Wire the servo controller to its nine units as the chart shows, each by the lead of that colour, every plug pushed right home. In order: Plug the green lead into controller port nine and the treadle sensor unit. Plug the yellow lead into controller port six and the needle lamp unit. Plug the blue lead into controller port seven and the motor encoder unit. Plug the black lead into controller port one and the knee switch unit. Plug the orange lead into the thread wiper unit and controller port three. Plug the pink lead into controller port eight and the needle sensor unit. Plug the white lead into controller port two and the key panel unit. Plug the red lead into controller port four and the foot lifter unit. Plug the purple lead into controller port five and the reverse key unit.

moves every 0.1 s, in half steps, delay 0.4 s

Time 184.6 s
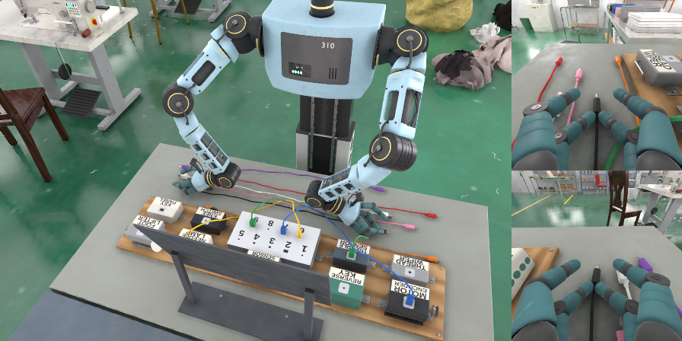C544 R412764507415542531534500594043t518471630i519530631m481505628r481488631e426674508 L577764449586542471467500405044t519530631i519470631m481491629r481510630e575682447

R530464490496500492500 L472462510500500508500
R538444480492500482500 L458440508504498518500
R538436474488498472500 L456428502506496530500
R530436468486498466500 L458422490508494538500
R524440464484498462500 L462424480508494540500
R518444458484498462500 L464428474508494540500
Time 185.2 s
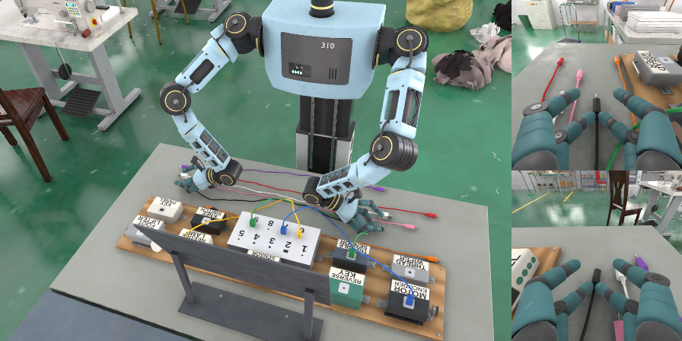C544 R416759506417547530534500594043t518471630i519530631m481505628r481488631e423670508 L572759450583547471467499405044t519530631i519470631m481491629r481509630e575678444

R516446456482498462500e461442566 L464430472508494542500
R514446456482498462500 L464432470508494542500
R514448456482498462500 L462436468508494542500
R514450454482496462500 L458446464510494542500
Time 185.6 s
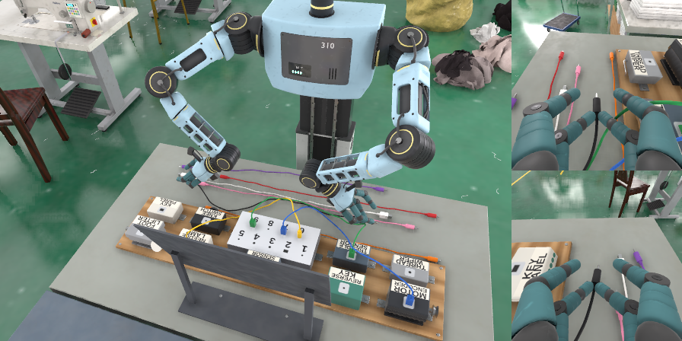C544 R420750500428564525533501594043t518471630i519530631m481505628r481488631e417660513 L565748448573564475470497405044t519530631i519470631m481491629r481509630e581669437

R516454452482496462500 L452454460510494542500
R519458448482496462500 L446460457508494542500
R519464446482498462500 L444462455508494542500
R519468444484498460500 L444466457508494542500
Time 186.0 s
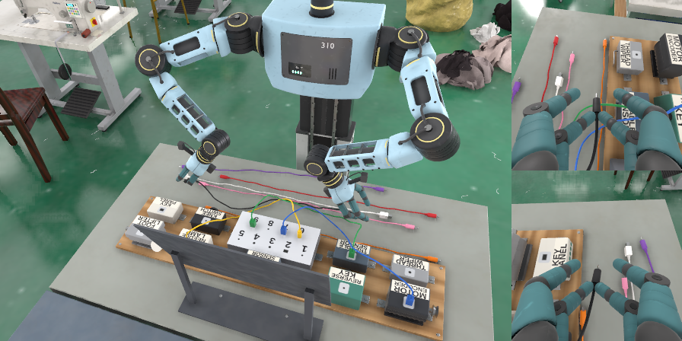C544 R423740491447583515532503595043t518471630i519530631m481505628r481488631e410648528 L557735442552584482475494403044t519530631i519470631m481491629r481509630e594656432

R519470442482498460500 L444466455508496542500
R521470440482496460500 L444468457508496542500
R523470440482496462500 L442468457508494544500
R523472442482498462500 L442472457508494544500
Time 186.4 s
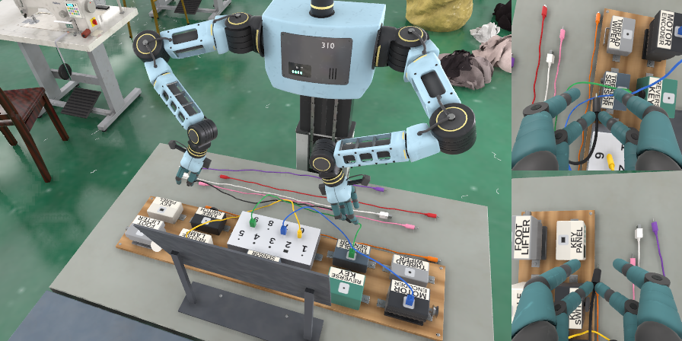C544 R426734481468595505531505595043t518471630i519530631m481505628r481488631e409644535 L546729434530595488480494402044t519530631i519470631m481491629r481509630e602651431

R523474442482498460500 L440476455508494544500
R521480444482498460500 L440484455508496544500
R519488448482498460500 L440494457508494544500
R514508460482498460500 L448512463508494544500
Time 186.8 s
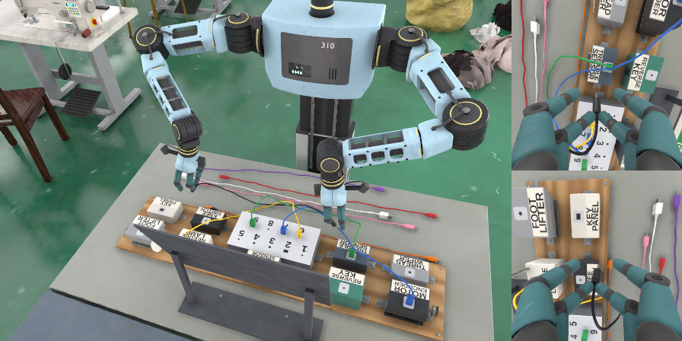C544 R430730472488599496531507595043t518471630i519530631m481505628r481488631e409642538 L537724428508599493484495401044t519530631i519470631m481491629r481509630e606649432

R510528470482498460500 L460534472508494544500
R506560484482498462500 L476566484506494540500e520542518
R502582494484498468500 L490590492504496536500e518546520
R500582502488500478500 L500590500502496524500
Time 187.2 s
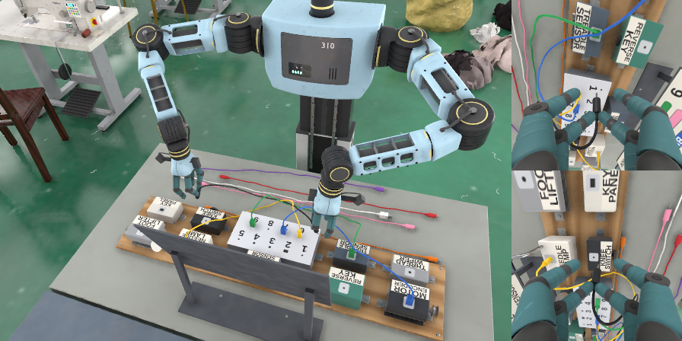C544 R434727461515598485532509594043t518471630i519530631m481505628r481488631e409642538 L524722419480598499489497401044t519530631i519470631m481491629r481509630e609652433

R500566504 L504570502
R500540506 L504542504
L504520504500500502500
R502504504500500500500
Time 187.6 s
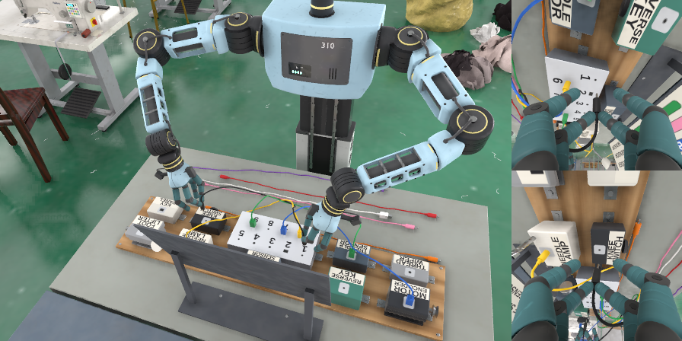C544 R435738458535591477532512594043t518471630i519530631m481505628r481488631e409646535 L520734417460592502492498400044t519530631i519470631m481491629r481509630e612659436

hold
hold
hold
R502508500496498496500 L498508504502500502500
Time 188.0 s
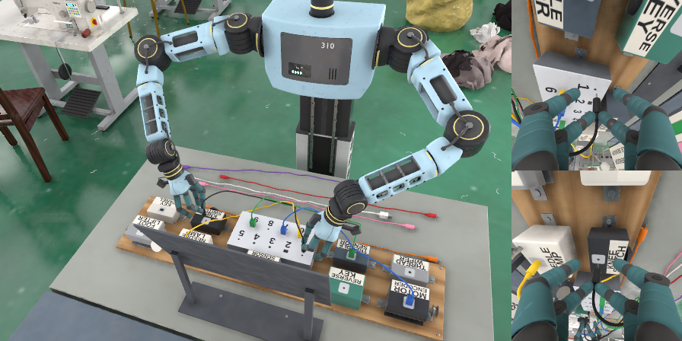C544 R435744458536590476533512594043t518471630i519530631m481505628r481488631e409648534 L520740417458591502493498400044t519530631i519470631m481491629r481509630e611661437

R502516498494498494500 L496514504502500504500
R502520500494500494500 L496518504
R502518500 L500516502
R502516502 L502516502
R502514502 L502516502
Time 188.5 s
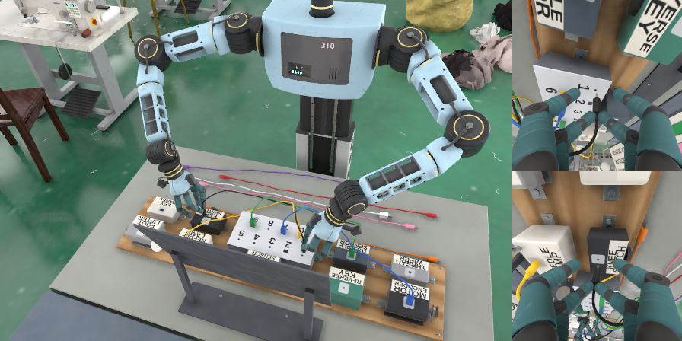C544 R435744458538589475532512594043t518471630i519530631m481505628r481488631e410649533 L520741417457590502493499400044t519530631i519470631m481491629r481509630e611662437

hold
hold
R502502500
hold
